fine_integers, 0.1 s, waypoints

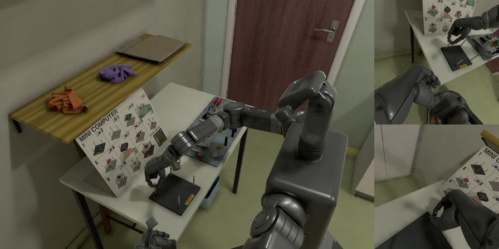R 506 81 83, -4 15 -99, 89 46 3, 1, tips 15 35 124, 16 58 125, 6 44 64, -10 42 57, -22 41 52. L 332 256 95, -42 -66 -62, -90 23 37, 20, tips 15 -29 124, 21 -64 125, 4 -64 125, -12 -65 122, -27 -67 109. Base. Camera 43 653 990, 37 -67 -64, -87 -49 0
50647,8144,8304,-15689,-25894,-1586,79,1509,3528,12416,1579,5801,12546,643,4415,6439,-969,4158,5721,-2184,4124,5174,33239,25560,9511,15366,-16568,2690,1962,1528,-2931,12426,2092,-6399,12511,414,-6386,12545,-1239,-6479,12167,-2742,-6688,10906,0,0,0

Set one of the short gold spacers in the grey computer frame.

50660,8122,5433,-15642,-26011,-1535,14,1598,4247,12222,1682,5095,12332,637,4409,6419,-977,4172,5712,-2139,4084,5245,33227,25545,9521,15403,-16627,2647,1862,1525,-2948,12426,2091,-6367,12561,413,-6379,12548,-1243,-6534,12172,-2734,-6672,10904,14,28,1
